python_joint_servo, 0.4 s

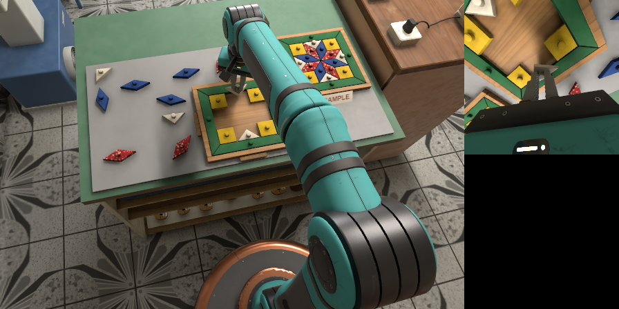R joints -1 4 105 0 71 28, 686 14 69, 0 0 -100, 46 89 0, 12. Base. Camera 147 191 815, 39 -14 -91, -22 -97 5
arm.servo_j([-0.023, 0.075, 1.824, -0.004, 1.241, 0.497])
arm.gripper.move(0.012)
base.move(0.000, 0.000, 0.000)

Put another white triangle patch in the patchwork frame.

arm.servo_j([-0.026, 0.077, 1.833, -0.004, 1.230, 0.500])
arm.gripper.move(0.000)
